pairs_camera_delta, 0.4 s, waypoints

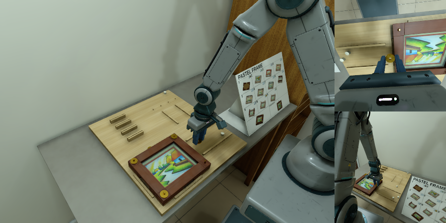R 124 110 861, -4 77 63, -75 39 -53, 27. Base. Camera 731, 4 -77 -63

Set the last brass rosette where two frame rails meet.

position x=+8 y=+30 z=-32 rotation rx=-0.3 ry=+0.0 rz=-0.1 grip=-26 | base forward=+0 left=+0 turn_left=+0.0
